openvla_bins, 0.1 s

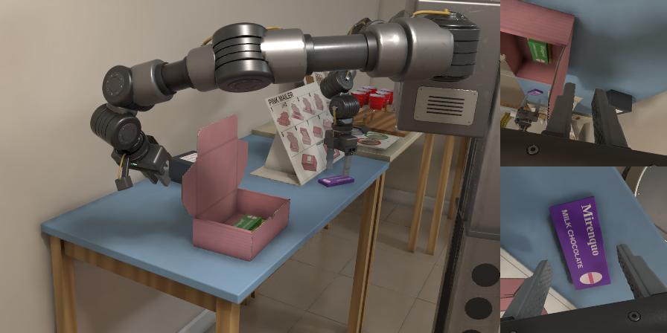R 287 8 1805, -5 95 32, 53 30 -79, 70. L -201 28 1220, 27 50 82, -90 -16 40, 20. Base. Camera 629, 5 -94 -33

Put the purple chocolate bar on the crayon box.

128 134 130 128 128 128 160 128 128 128 128 128 128 47 128 128 128
